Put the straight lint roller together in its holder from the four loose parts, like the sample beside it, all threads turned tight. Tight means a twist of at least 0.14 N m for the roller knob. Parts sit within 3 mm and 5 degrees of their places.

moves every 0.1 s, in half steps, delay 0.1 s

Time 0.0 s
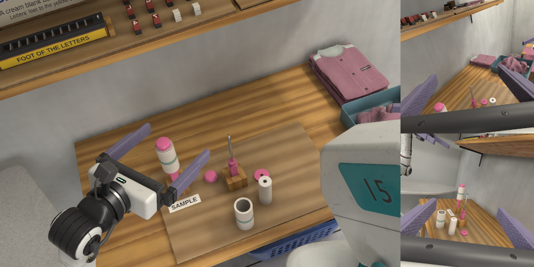C550 R578688393403507523522492597128e665737329 L463652373550529582584504447128e411704309

hold
B504500500
B514500500
B522500500
B519500500
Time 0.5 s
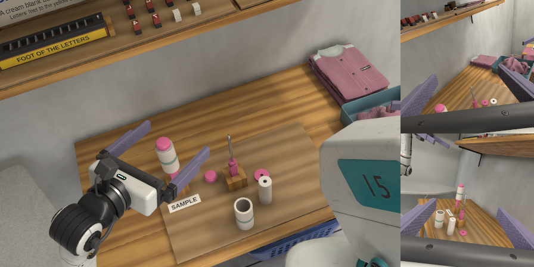C550 R578688396403507523522492597128e665737331 L463651376550529582585505447128e411704311

hold
hold
hold
hold
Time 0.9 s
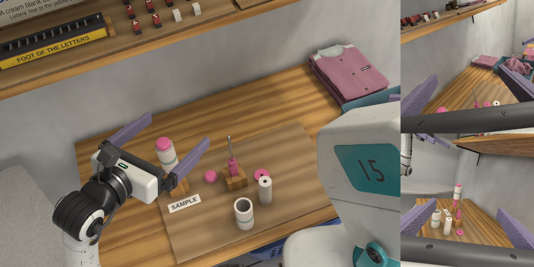C550 R578688400403507522522492597128e665737336 L463652380550529582584504447128e411704316

hold
hold
R481520505499500496460
R462542511498502492460
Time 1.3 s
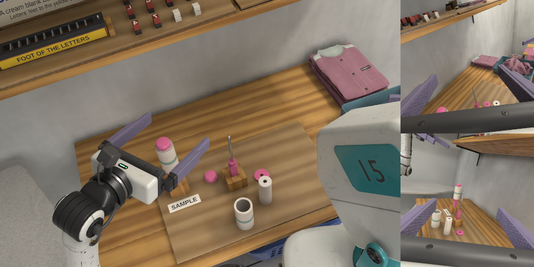C550 R578688400403507523522492597128e665737336 L463652380550529582584504447128e411704316

R444560516495502491460
R433572519494504487500
R427578523493504483460
R427580523493504483460
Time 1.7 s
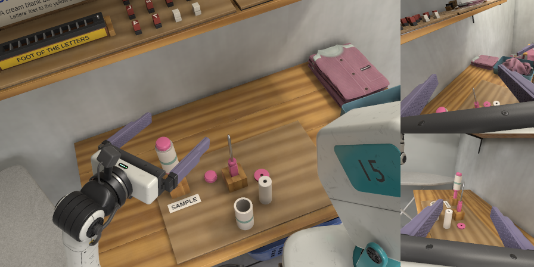C550 R565702404404516524523494597090e662738338 L463652380550529582585504447128e411704316

R429580522493504481471
R429580520492506479500
R429580522492506479500
R427580523492506479500
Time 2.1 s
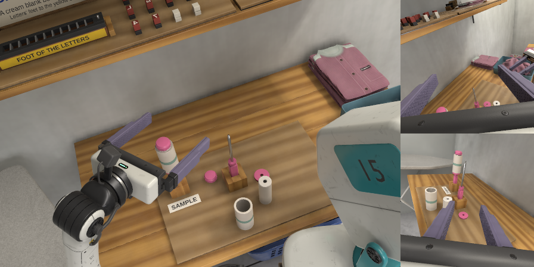C550 R549720409408531525525496597053e656739346 L463652380550529582585504447128e411704316

R427580523492504479500
R429580522490504480500
R431582522491506482500
R429580522493506483500
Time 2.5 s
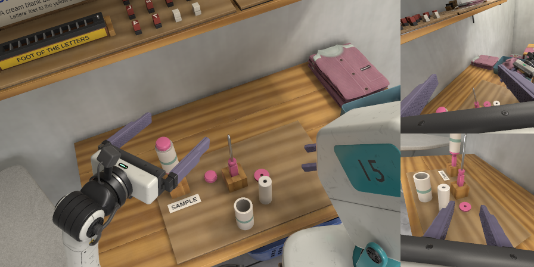C550 R533737413415545525528499596053e645742355 L463652380550529582585504447128e411704316

R431576522495504483500
R435572520496504485500
R448556515495504489500
R465538510
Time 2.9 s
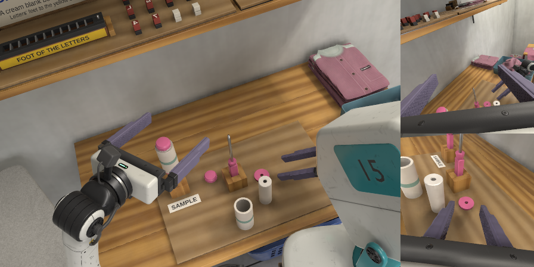C550 R518753418421556525530500595053e631744361 L463652380550529582585504447128e411704316

R485518506499502496500
R496506501499500498500
R500500500
hold
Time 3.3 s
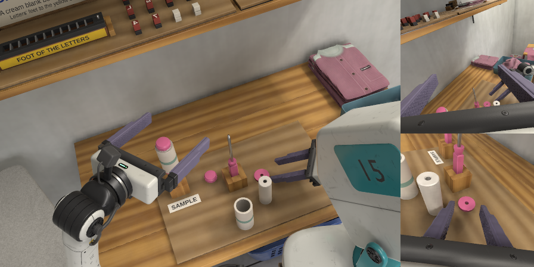C550 R515757419422558525531500595053e626745362 L463652380550529582585504447128e411704316

hold
hold
R483512507
R466524512
R458528512
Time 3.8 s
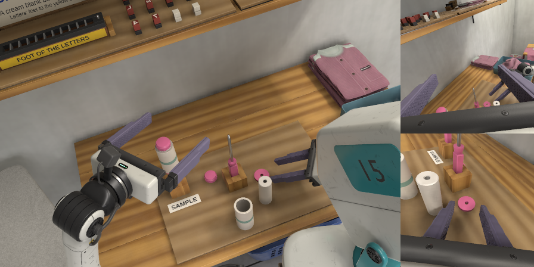C550 R514758419422558525531500595053e624745362 L463652380550529582584504447128e411704316

R460528511
R466524512
R474518510
R487510504
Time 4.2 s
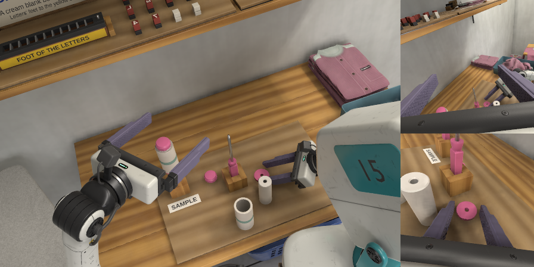C550 R505764422422558525531500595053e617746363 L463652380550529582585504447128e411704316

R496504501
hold
R500500500500500500486
hold
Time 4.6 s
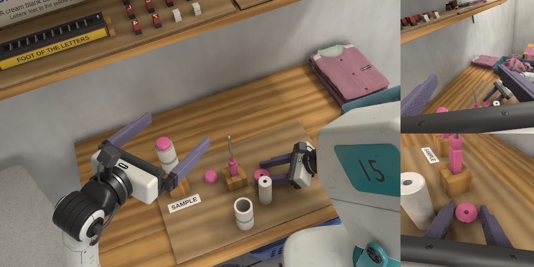C550 R504765423422558525531500595053e615746363 L463652380550529582584504447128e411704316

hold
hold
hold
hold
R499474504
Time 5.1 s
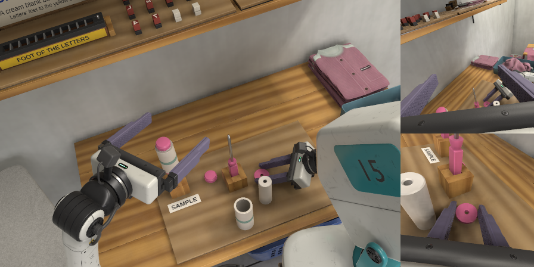C550 R504765422422558525531500595046e615746363 L463652380550529582584504447128e411704316

R500448506500496500500
R497424505500494500500
R496410501500492500500e494456537
R495400497500492500500e493450540
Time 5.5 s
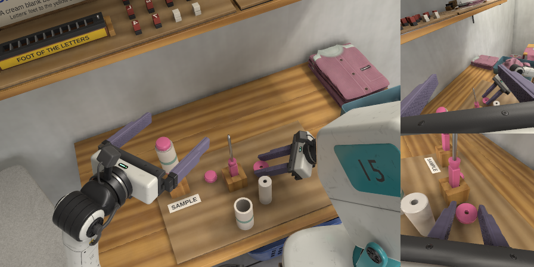C550 R503755423422558523529500596046e614742366 L463652380550529582584504447128e411705316

R493400491500492500500e489450536
R492402486500492500500
R491402484500492500500
R486404481500490500500
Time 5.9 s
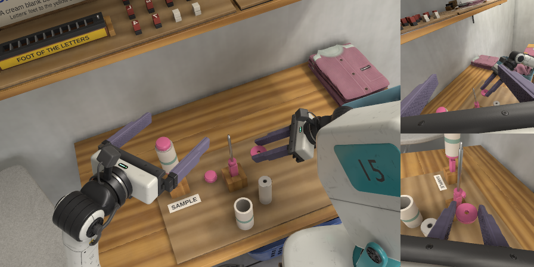C550 R502731421420558518522500598046e612731374 L463652380550529582585504447128e411705316

R481406478500492500500
R473408479500492500500
R462414484500492500500
R445436497498492501500
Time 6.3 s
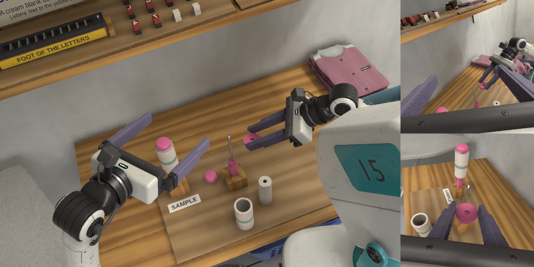C550 R497711417420558513516500599046e605720380 L463652380550529582585504447128e411705316

R436458508501492502500
R442480514
R456496514
R477504508500500500500
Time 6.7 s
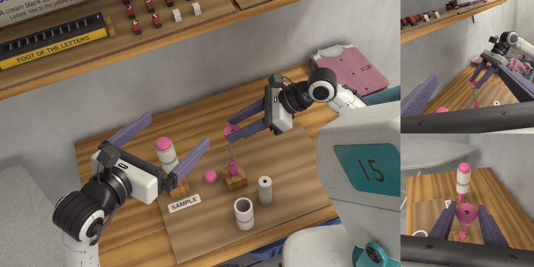C550 R485703418419558509511500599046e593709382 L463652380550529582585504447128e411704316

R493502504
hold
hold
R502510499e509502502
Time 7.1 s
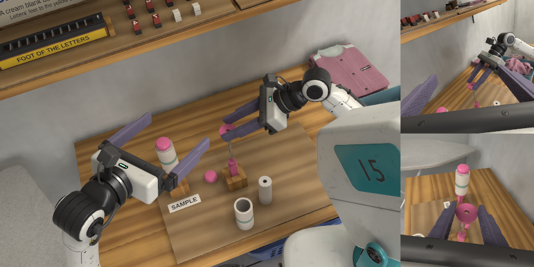C550 R483703419419558509511500599046e591708382 L463652380550529582585504447128e411704316

R502520499
R500524500
R500524500
R500530500
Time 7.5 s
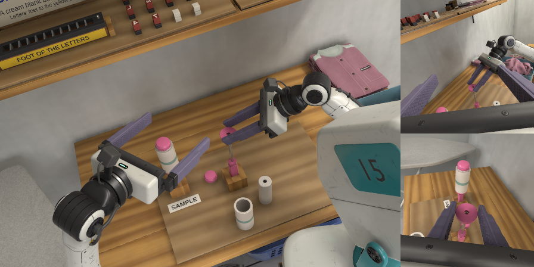C550 R483707419419558509511500599046e592709382 L463652380550529582584504447128e411705316

R501540502
R500556500
R500566500
R500570500
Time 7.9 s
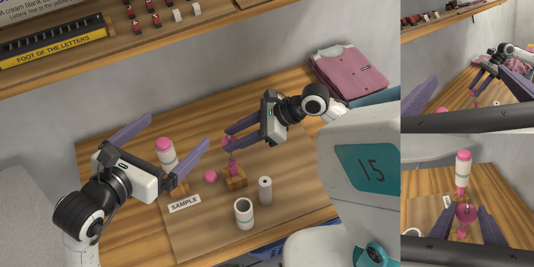C550 R483718419419558509511500599046e593715380 L463652380550529582584504447128e411705316

R500570500
R502564499
R500552500
R500538500
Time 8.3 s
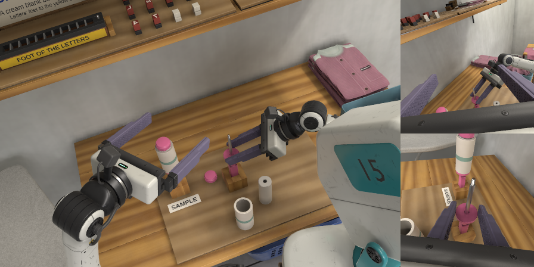C550 R483732419419558509511500599046e595724377 L463652380550529582584504447128e411705316

R500526500
R500512500
hold
hold
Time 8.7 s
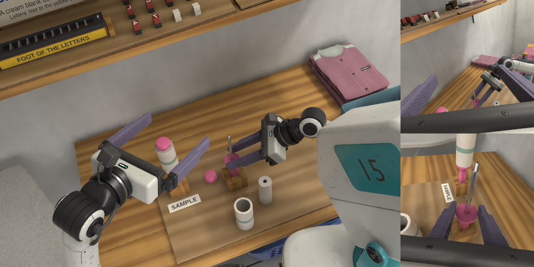C550 R483736419419558509511500599046e595727376 L463652380550529582584504447128e411705316

R500500500500500500527
hold
hold
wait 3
R503498497
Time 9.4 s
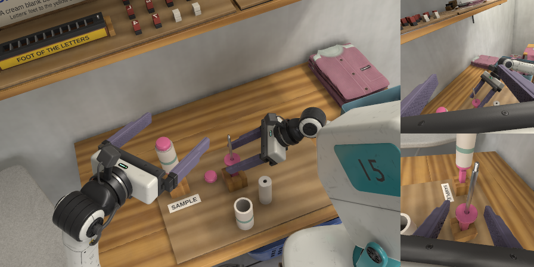C550 R483736419419558509511500599073e595727376 L463652380550529582584504447128e411705316

R522494490500504500500e528504503
R544490479500508500500
R563488466500510500500
R571490451499512498490
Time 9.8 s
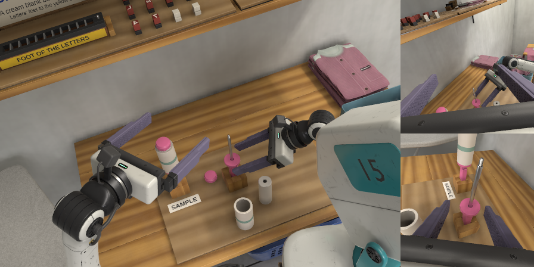C550 R489735416419558512515500599073e601729376 L463652380550529582584504447128e411705316

R572498440499512498500e531570454
R572510438499514498500e492602421
R571530449499516498500e491598411
R566544462499514498500e510576418
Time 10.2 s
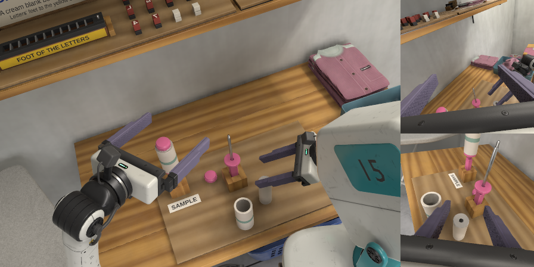C550 R505735403421558521525500597062e608744366 L463652380550529582584504447128e411705316

R553544475499510498500e512556432
R535536486499506498500e503540445
R517522493e498520470
hold
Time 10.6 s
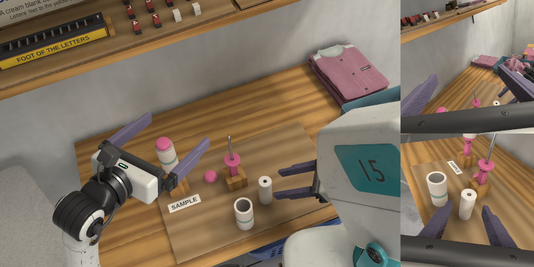C550 R515744399423559526532499595063e610757350 L463652380550529582584504447128e411704316

hold
R500500500
R498502501498502501500
R481514507e468510484
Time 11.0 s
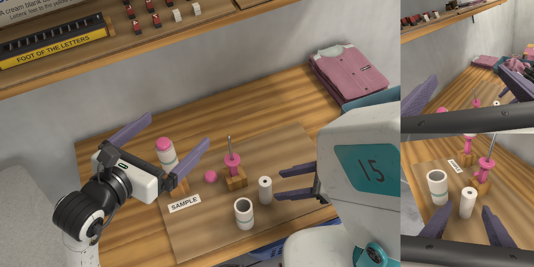C550 R516744398424559526532500595063e610757349 L463652380550529582584504447128e411704316

R463528515500500500500e441516469
R453536517e429514464
R453536517e434510465
R460532513e454504476
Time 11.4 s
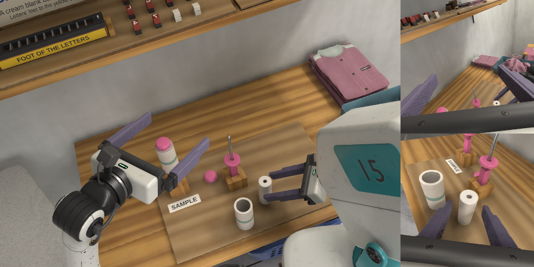C550 R508750401423559525532500595063e600760344 L463652380550529582585504447128e411704316

R470524511
R485514506
hold
hold
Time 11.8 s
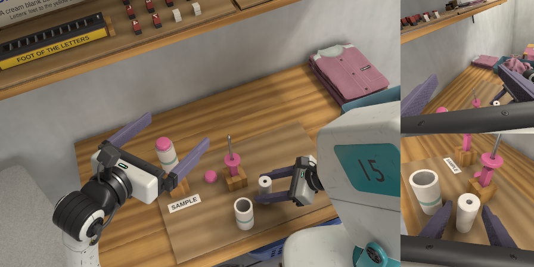C550 R502755403424559526532500595063e593760341 L463652380550529582585504447128e411704316

R499498498500500500468
hold
R500500500
hold
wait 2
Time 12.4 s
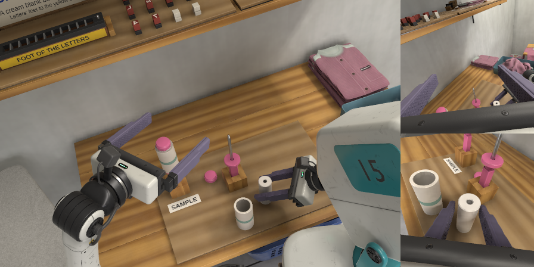C550 R502755403424559526532500595040e593760341 L463652380550529582584504447128e411705316

hold
hold
Re508498506
R500500500e522496519
Re532494526
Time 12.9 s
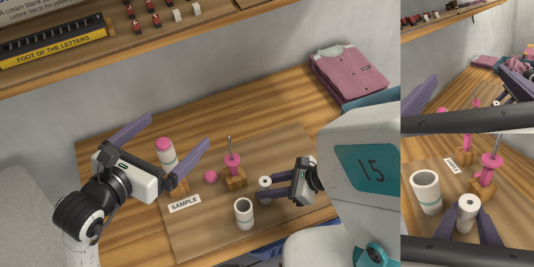C550 R502755403424559526532500595036e594760341 L463652380550529582584504447128e411704316

R497486505
R492460509500498500500
R485432515500496500500
R485410521500494500500
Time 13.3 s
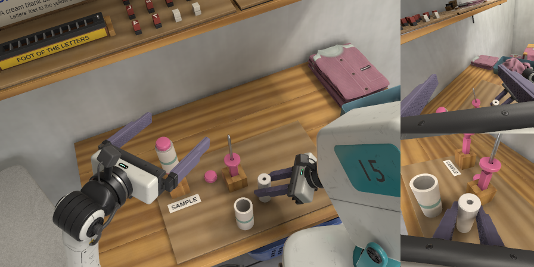C550 R501751404423559525531500595036e596758347 L463652380550529582584504447128e411704316

R483396521500492500500e464438571
R485390521500492500500e474426576
R485390521500492500500e478420571
R487390518500492500500e491410569
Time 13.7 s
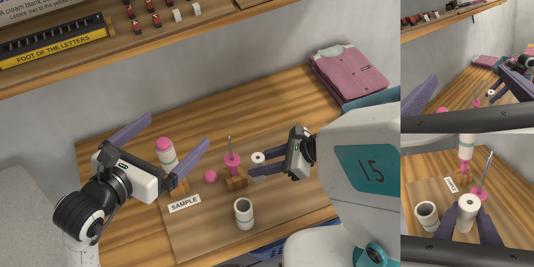C550 R498729409422559521526500596036e589745361 L463652380550529582585504447128e411705316

R483390519501492502500e488406562
R479392522502490501500e481404549
R467402522502488501500e483396544
R451418524500488500500e488392537
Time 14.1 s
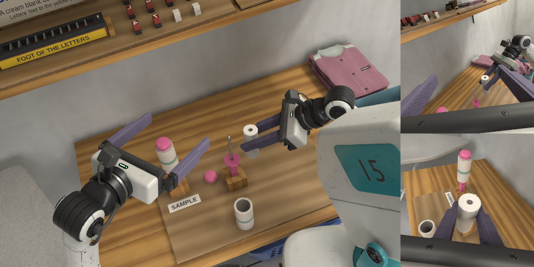C550 R494706413421559515519500598036e585724375 L463652380550529582585504447128e411705316

R443444527501490502500e487402527
R444474524501494502500e489432512
R458492520501496502500e490458503
R480500510
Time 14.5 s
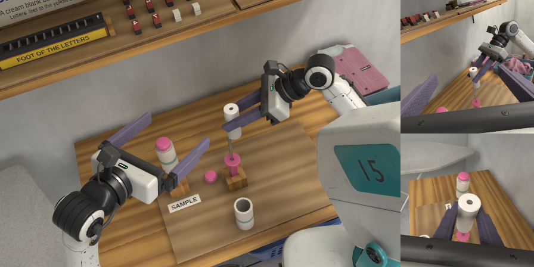C550 R483693418420560509511500599036e582703380 L463652380550529582585504447128e411704316

R494502502502500501500
R500502500
hold
R500504500
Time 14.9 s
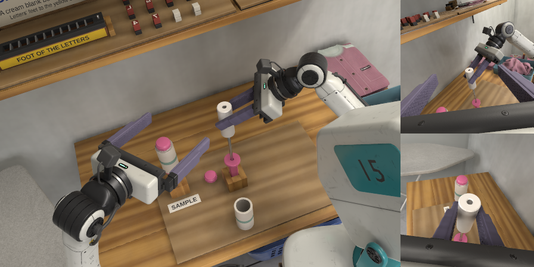C550 R480693419420559509511499599036e582702380 L463652380550529582584504447128e411704316

R500512500
R500518500
R500522500
R500526500
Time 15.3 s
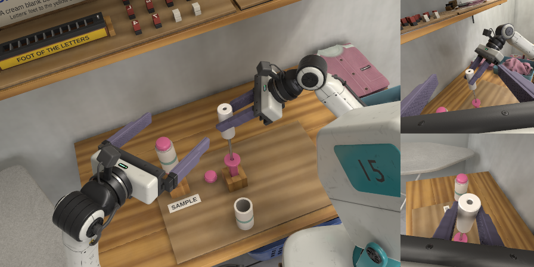C550 R480695419420559509511499599036e582703380 L463652380550529582584504447128e411705316

R501530502
R501540502
R500554500
R500566500
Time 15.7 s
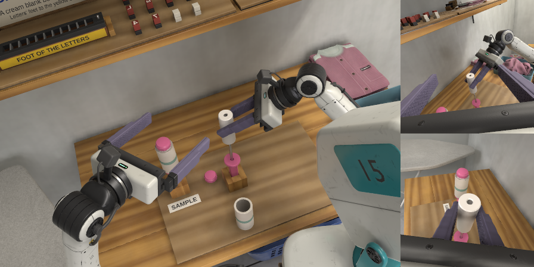C550 R480702419420559509511499599036e583709380 L463652380550529582584504447128e411704316

R500570500
R500566500
R502558499498500499500
R502546499
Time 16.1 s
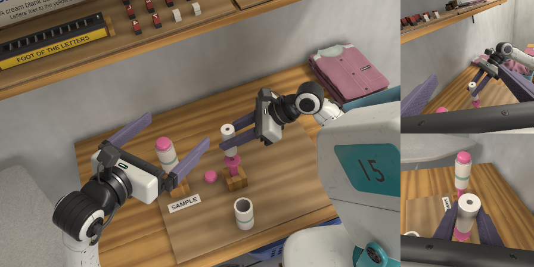C550 R480716419420559509511499599036e585719377 L463652380550529582584504447128e411704316

R500532500
R500518500e508506500
R500506500
hold
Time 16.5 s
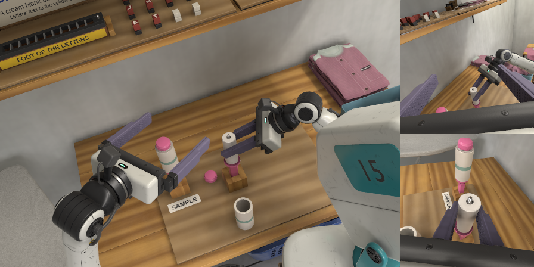C550 R480724419420559508511500599036e586723376 L463652380550529582584504447128e411704316

R500502500
hold
R500502500500500500527
hold
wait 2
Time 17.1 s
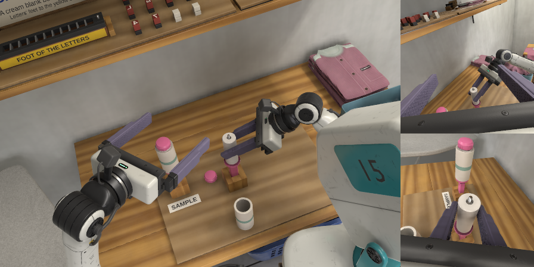C550 R480724419420559508511500599052e587723376 L463652380550529582584504447128e411705316

hold
hold
R510502499500500500513
R534506496500502500500
R557514488
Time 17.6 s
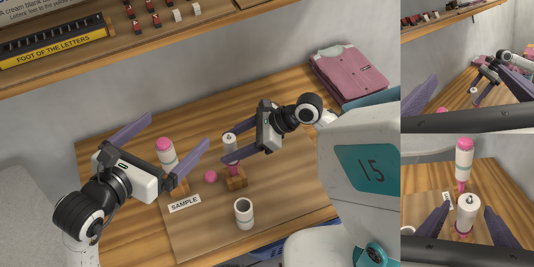C550 R481724419420559508511500599076e587723376 L463652380550529582584504447128e411705316

R571524473500502500500
R570530455500502500500
R556532434500502500500
R539532416500502500500
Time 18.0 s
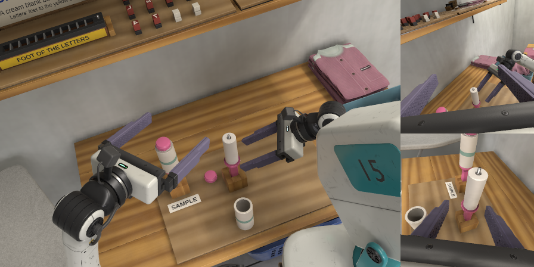C550 R495729414420559511513500599076e599734373 L463652380550529582584504447128e411705316

R522534409
R508540410e492568436
R498546413498500499500e461578413
R493542425498502501500e456568411
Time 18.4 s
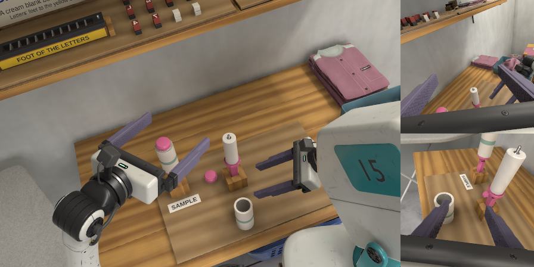C550 R501736395420559512514499599076e604747362 L463652380550529582584504447128e411705316

R493534446e467548426
R495526468e478526450
R496514487e490510478
Re495500495
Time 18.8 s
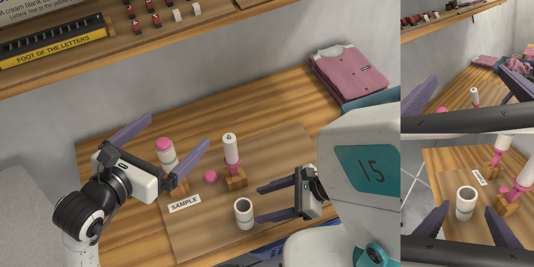C550 R500744383420558513516500599076e597759346 L463652380550529582584504447128e411704316

hold
hold
R480514504
R460528507
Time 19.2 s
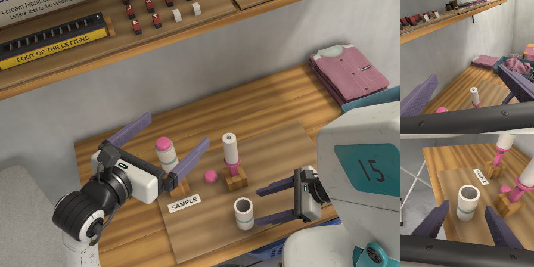C550 R500744383420559512515500599076e597759345 L463652380550529582584504447128e411704316

R450536508
R451536510
R459532508
R470522504
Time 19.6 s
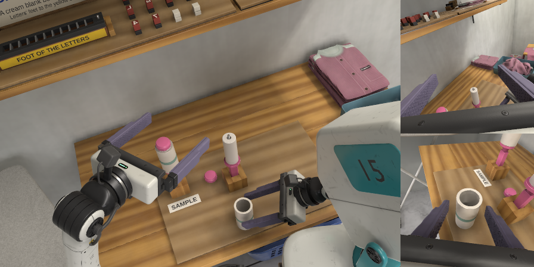C550 R490751385420559512515500599076e592759343 L463652380550529582585504447128e411704316

R484512502
hold
R500500500
R500500500500500500470
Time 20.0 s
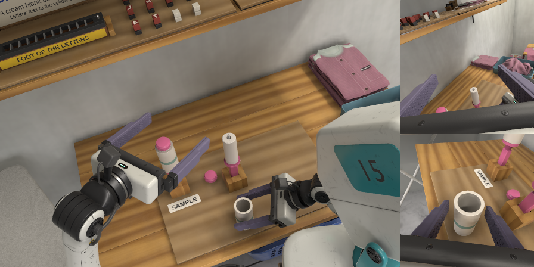C550 R486755385420559512515500599076e590759343 L463652380550529582585504447128e411704316

R500500500
hold
hold
hold
hold
